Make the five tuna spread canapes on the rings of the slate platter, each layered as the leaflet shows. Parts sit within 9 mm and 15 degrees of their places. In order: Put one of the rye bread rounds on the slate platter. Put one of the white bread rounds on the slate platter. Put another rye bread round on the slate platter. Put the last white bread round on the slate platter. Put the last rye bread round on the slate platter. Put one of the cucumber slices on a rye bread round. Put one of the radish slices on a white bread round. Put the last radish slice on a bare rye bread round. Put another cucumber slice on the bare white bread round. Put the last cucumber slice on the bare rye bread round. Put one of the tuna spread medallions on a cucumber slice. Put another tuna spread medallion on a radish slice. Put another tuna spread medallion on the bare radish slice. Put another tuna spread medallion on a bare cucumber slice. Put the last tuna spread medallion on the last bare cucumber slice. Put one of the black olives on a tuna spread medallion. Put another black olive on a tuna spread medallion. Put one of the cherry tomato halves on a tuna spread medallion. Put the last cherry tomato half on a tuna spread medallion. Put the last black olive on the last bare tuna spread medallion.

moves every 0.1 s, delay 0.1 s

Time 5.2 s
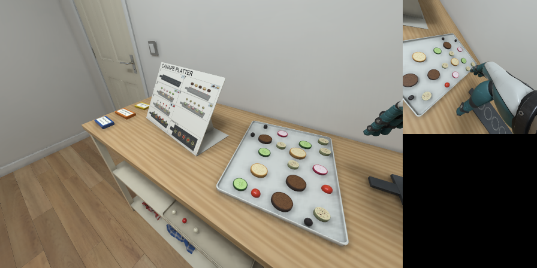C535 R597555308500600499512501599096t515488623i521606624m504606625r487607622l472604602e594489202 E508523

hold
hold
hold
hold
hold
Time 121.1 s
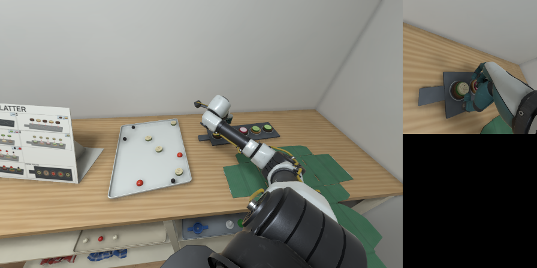C542 R530631405500600500538500592025t516519607i516575608m506543573r490540562l478539556e570602319 E454540

Rr500500502l500500502
Rr500500502l500500501
Rt501498503i499503505
Rt503491512i498512514l501500501
Rt502480517i499523516
Rt498473512i500525509r500500501
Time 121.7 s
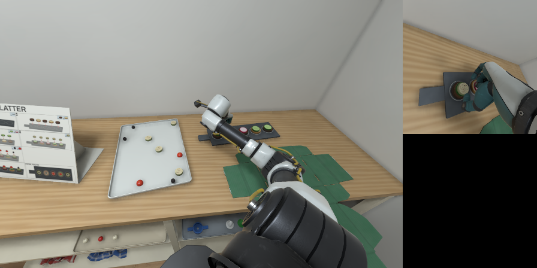C542 R530631405500600500538500592035t518514615i514584619m506543574r490540565l479540559e570602319 E454540

Rt500479504i501516502l500499501
Rt498488499i501507499
Rt499495499
hold
hold
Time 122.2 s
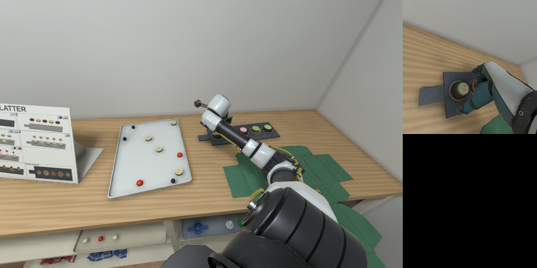C542 R530631405500600500538500592071t516488623i515605624m506543574r490540566l479539560e570602319 E454540

R493492501500500501500t500512502i500488502
R485486505501499503500t500517502i500482502
R472486509502497504500i500484501
R461491513503495506500t500510500i500488500
R453496516503495507500t500509499i500495500
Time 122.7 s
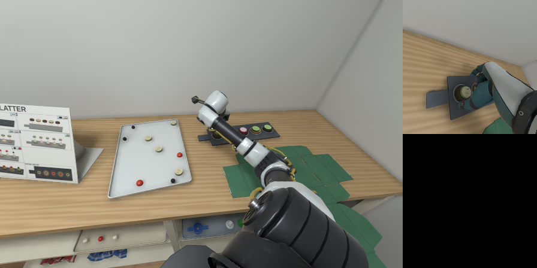C542 R524627407497600501537500593049t515503625i515589626m506543574r490540566l479539560e562605321 E454540

R452498517503495507500t500503499i500495500
R452498516503495507500t500504500
R453498516503494507500i500497500l500500499
R454498516503494508500t500506500i500494500m500500498r500501498l500500498
R454498516503495508500t500501500i500498500m500500501r500501500l501500500
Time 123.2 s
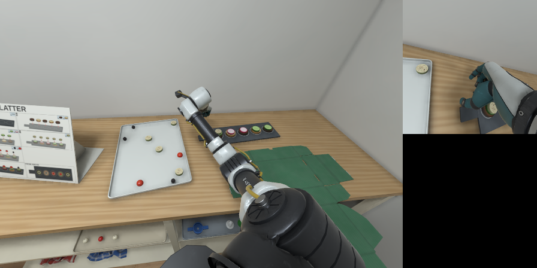C542 R496627417482598504526501597037t515511625i515581625m506543574r490540566l478539560e531609324 E454540

R454499516503495508500t500505500i500495500m500500499r500500498l501501499
R454500516503495508500t500499500i500503500m500500501r500500501l500500501
R457506515502496507500m500500501
R463512513502496506500
R474515508502497505500
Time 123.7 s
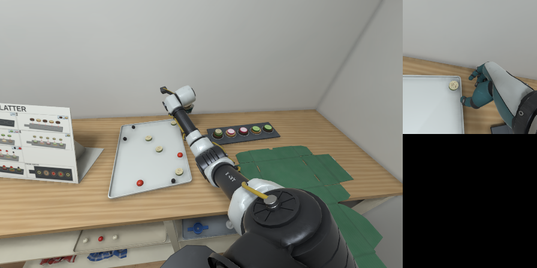C542 R474628425470595505518501598034t515513624i515580625m506543574r490540565l479539559e515603325 E454540

R487514504
R496509500
R500502499
hold
hold
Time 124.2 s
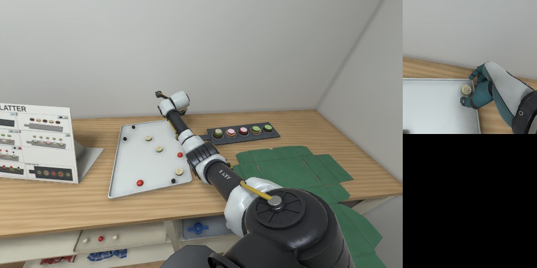C542 R467634427465594505515500599035t515512624i515581625m506543574r490541566l478539560e509600325 E454540

hold
hold
R501498498
hold
hold
R501497498
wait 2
R500507500t500505500i500495500
R501515501
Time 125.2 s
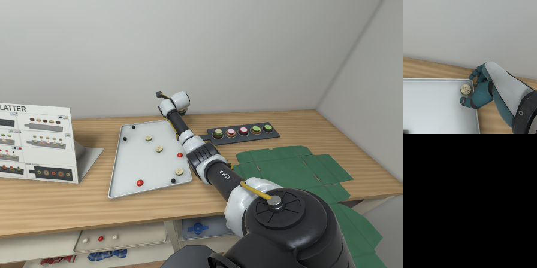C542 R467634427465594506515500599035t515512624i515581625m506543574r490541566l478539560e510600325 E454540

R500518501t500505500i500495500
R500515501t500504500i500495500
R500509499t500504500i500495500
R501505498t500504500i500495500
Rt499504500i499495500
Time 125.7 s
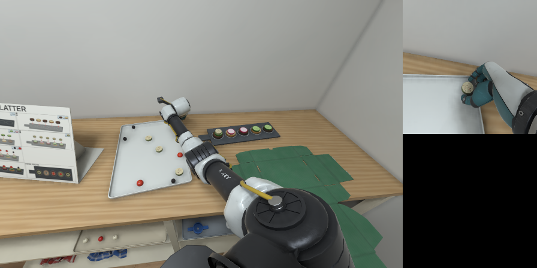C542 R467643428465594505515500599024t516520625i515573625m506543574r490541566l478539560e509600325 E454540

R500499498t499504500i499495500
Rt499505500i500495500
Rt499505500i500494500
Rt500503499i501497499
Rt500507498i501494498m500500498r500500498l501501498
